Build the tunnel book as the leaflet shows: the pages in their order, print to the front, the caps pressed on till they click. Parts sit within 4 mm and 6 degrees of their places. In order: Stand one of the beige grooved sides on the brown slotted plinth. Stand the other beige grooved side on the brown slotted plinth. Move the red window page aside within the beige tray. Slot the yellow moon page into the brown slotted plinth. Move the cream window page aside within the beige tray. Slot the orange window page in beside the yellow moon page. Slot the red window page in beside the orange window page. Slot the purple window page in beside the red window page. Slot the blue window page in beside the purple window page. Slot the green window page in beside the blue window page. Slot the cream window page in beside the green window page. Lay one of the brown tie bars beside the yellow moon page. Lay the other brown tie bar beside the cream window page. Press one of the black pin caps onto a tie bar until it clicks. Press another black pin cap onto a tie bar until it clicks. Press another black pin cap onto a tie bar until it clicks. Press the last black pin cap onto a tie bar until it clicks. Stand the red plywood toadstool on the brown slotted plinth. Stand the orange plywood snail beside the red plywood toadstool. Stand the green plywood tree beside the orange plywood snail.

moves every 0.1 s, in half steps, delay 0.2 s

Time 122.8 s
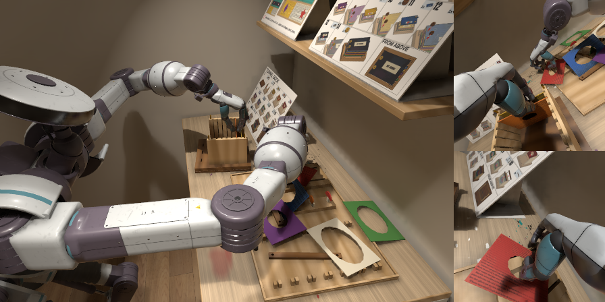C533 R564668498503600503556496583025t524527634i525589635m508554593e503615370 L505638519513599500401513495008t521458653i529430655m505429654e379609584

Lt500498500
hold
hold
R500502500
R500508500
R500512500502502501500
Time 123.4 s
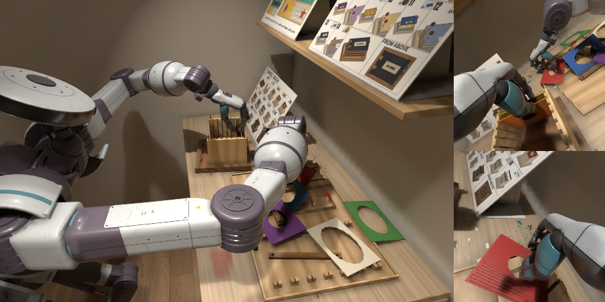C533 R564668498503600503556496583025t524527634i525589635m508554593e503615370 L505638519513599500401513495009t521457653i529427655m505428655e379609584

R500512500
R500512500
R500512500499500502500
R500512500
R500512500
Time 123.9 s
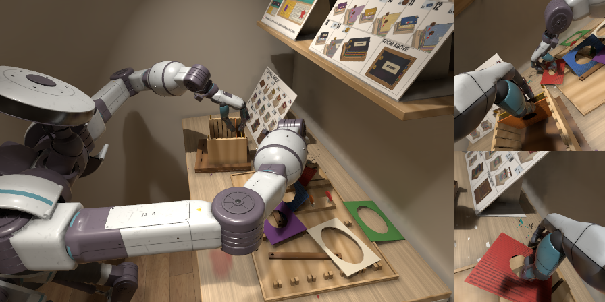C533 R564671498502600504557495582025t524527634i525589635m508554593e503617370 L505638519513599500401513495009t521457653i529427655m505428655e379609584

R500512500
R499512502
R499510502
R500506500
R500502500
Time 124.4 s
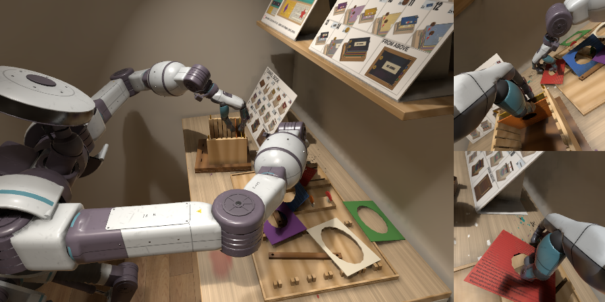C533 R564674499502600504557496582025t524527634i525589635m508554593e503619370 L505638519513599500401513495009t521457653i529427655m505428655e379609584

R500502500
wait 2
Rt500502500i500498500
Rt500505500i500495500
hold
Ri500495500
Rt500502500i500495500
Ri500495500
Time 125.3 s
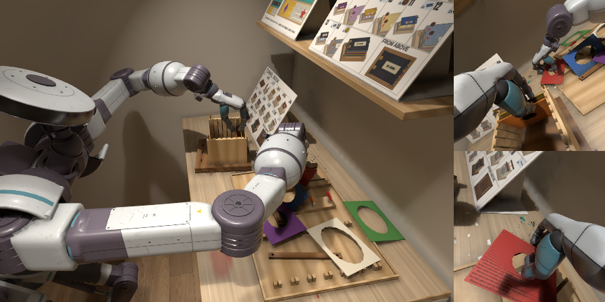C533 R564674499502600504557496582018t524531633i525585635m508554593e503619370 L505638519513599500401513495009t521457653i529427655m505428655e379609584

Rt500502500i500495500
Rt500503500i500495500
Rt500504500i500495500
Rt500500499i500499499
Rt501502499i501497498m500500498
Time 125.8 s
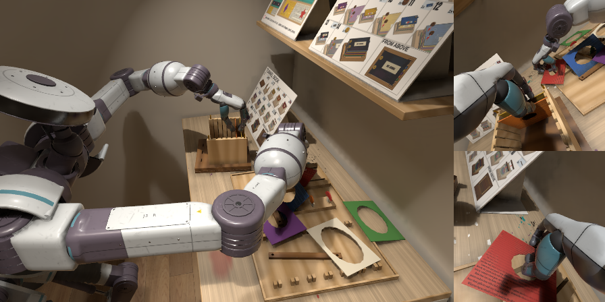C533 R564674499502600504557496582012t524534634i526578636m508554593e503619370 L505638519513599500401513495009t521457653i529427655m505428655e379609584

Rt501504498i501495497m500499496
Rt501505498
Ri501494497m500500496
Rt500504498m500500496
Rm500500496
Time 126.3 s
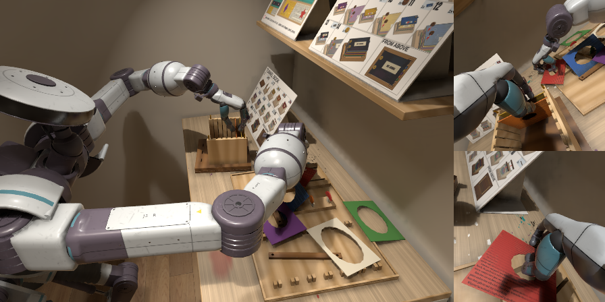C533 R564674499502600504557496582012t525534633i526579636m508554589e503619370 L505638519513599500401513495009t521457653i529427655m505428655e379609584

Rm500500496
hold
Rm500500496
R500498500 L500496500e500492500
R500488500m500500496 L500478500e504488500
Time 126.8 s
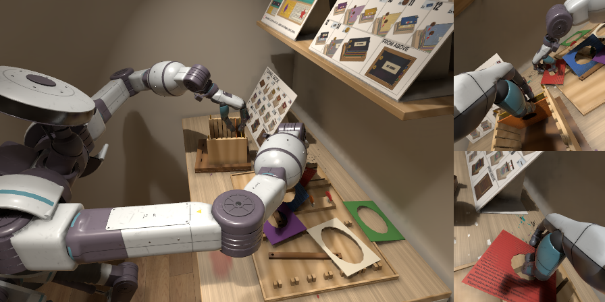C533 R564674499502600504557496582012t525534633i526579636m509554583e503619370 L505638519513599500401513495009t521457653i529427655m505428655e379609584

R500476500 L500454500t500502500i501499500m500498500e511488500
R500466500m500501498 L502434501497500501500t500505500i501495500m500494500e515486495
R502456501 L506418502493498502500t500508500i500492500m500491500e517478496
R500452500501500498500 L515402506483496504500t500508500i500491500m500491500e526476495
R500452506504500495500 L523392511472496506500e531474493
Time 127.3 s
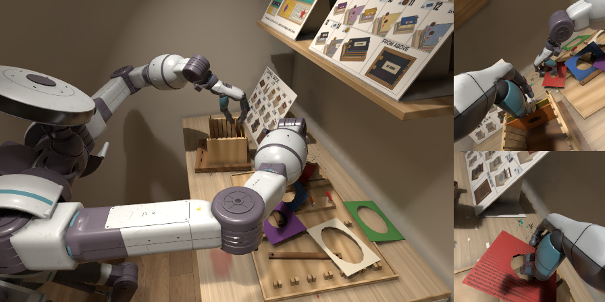C533 R564667499502600504557496582012t525534634i526579635m509555579e503616370 L505624519512599497401512494018t521462653i530422655m505422655e381605583

R501456524514498486500 L528390515467494506500e536472491
R499460540523496479500 L528388515467494506500e536472491
R491452546524498471500 L526388515467494506500e541472488
R480438546522502466500 L526390515469494507500e542468486
R463422539513508467500 L523398513472494506500e540470486
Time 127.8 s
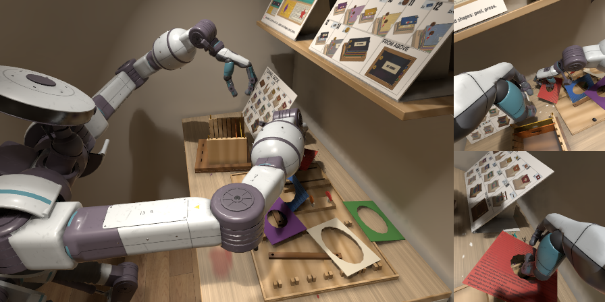C533 R564654507517597518553476581012t525534634i526579635m509555579e503613367 L512594522507595469401503487029t521467653i530416655m505417655e391598581

R449412531506514468500 L519412512474494505500e533476487
R441408528503518465500 L515434510480496503500e523480490
R436414526504518463500 L510456506487496501500
R435422524505516461500 L506480502
R434428519503514460500e494470532
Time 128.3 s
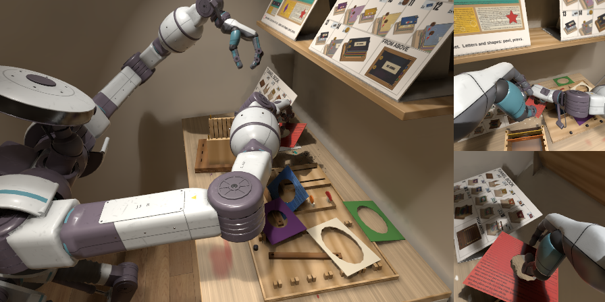C533 R552631515549585521551453572012t525534634i526579635m509555579e503604370 L516572524505586450402496483029t521467653i530416655m505417655e399591578

R433436517503514460500e492468536 L500502500500500500500
R433440517505514459500e492476542
R433444517505512459500e491478546
R437446518504512458500e488470547
R437446518506512457500e486472552
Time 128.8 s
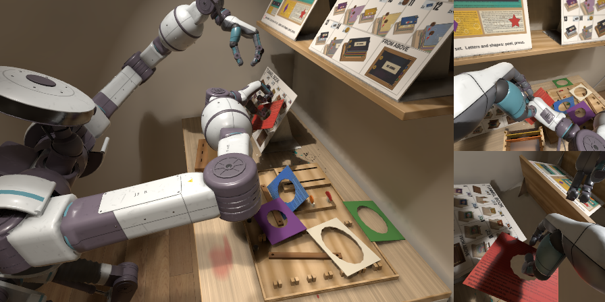C533 R535612520578560518538432563012t525534634i526579635m509555579e501597379 L516572524505586450402495483030t521467653i530416655m505417655e399591577

R438448521508510458500e484476558
R438448525508508458500e484482558 Le504504500
R444450527509508461500e489520554
R454458523509506467500e494544549
R467474517506504474500e497546535
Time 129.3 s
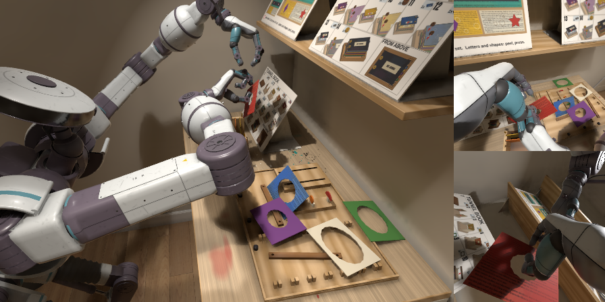C533 R519595526596525515513417555012t525534634i526579635m509555579e497594393 L516572524505586450402496483030t521467653i530416655m505417655e400592577

R486486509 Le496494500
hold
R501500498501500498500
hold
hold
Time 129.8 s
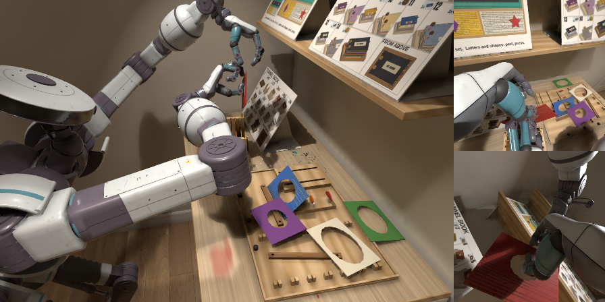C533 R514591528598513514504415552012t525534634i526579635m509555579e497599397 L516572524505586450402496483030t521467653i530416655m505417655e399591578

L502500501
hold
hold
hold
hold
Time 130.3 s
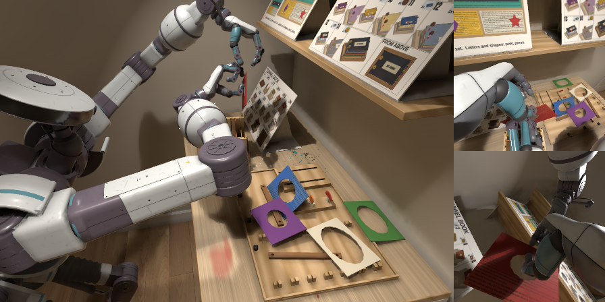C533 R515591528598513514504415552012t525534634i526579635m509555579e497599397 L517572524505586450402496483030t521467653i530416655m505417655e399591577

L495510491500508494500
L488520482503514488500
L488528480503510488500
L492530482501506492500
L498530482
L502526484498502499500
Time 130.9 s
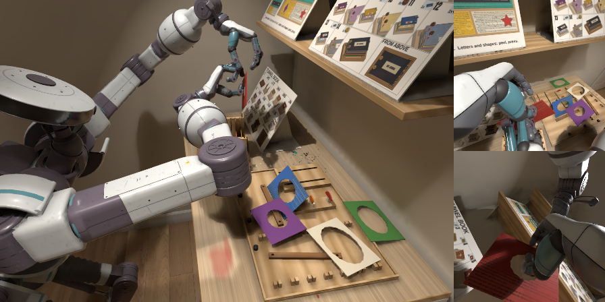C533 R515591528598513514504415552012t525534634i526579635m509555579e497599397 L515576520508587451401503490030t521467653i530416655m505417655e395595579

L501516492
hold
hold
Lt500498500i500503500m500502500
Lt500495500i500506500m500505500
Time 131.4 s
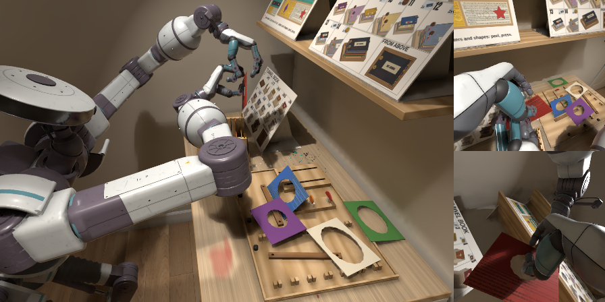C533 R515591528598513514504415552012t525534634i526579635m509555579e497599397 L515581518508586450400504491030t521467653i530416655m505417655e394597580

Lt500495500i500506500
Lt500495500i500506500m500505500
Lt500496500i500506500m500505500
Lt500496500i500506500m500505500
Lt500496500i500507500m500506500
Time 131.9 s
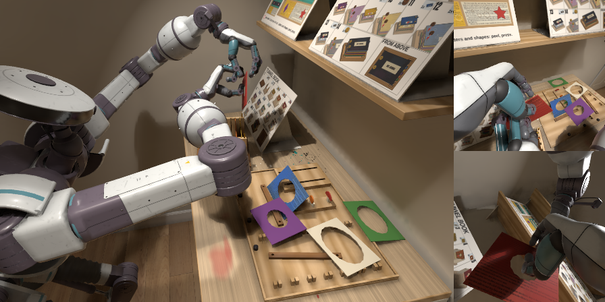C533 R515591528598513514504415552012t525534634i526579635m509555579e497599397 L515581518508586450400504491017t521461653i530424655m505422655e394597580

Lt500496500i500507500m500506500
Lt500496500i500507499m500506500
Lt500496500m500506500
Lt500496500m500505500
Lt500498499i500502499m501501499
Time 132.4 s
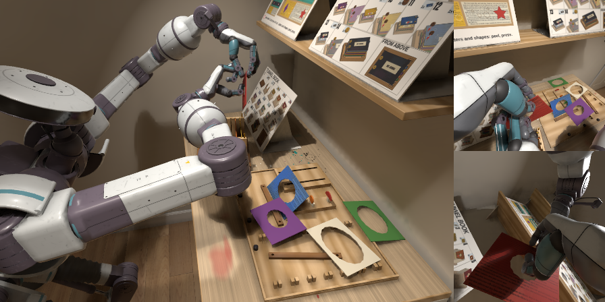C533 R515591528598513514504415552012t525534634i526579635m509555579e497599397 L515581518508586450400504491002t521455653i530434655m505431655e394597580

Lt501493497i500505498m501501498
Lt501488496i499509497m501503498
Lt501487496i499509497m500504498
hold
Rt499504497i501494498m500501500 Lt501487496i500509497m500504498
Rt499503498i501496498
Rt500501499i500498499 Lt502487496
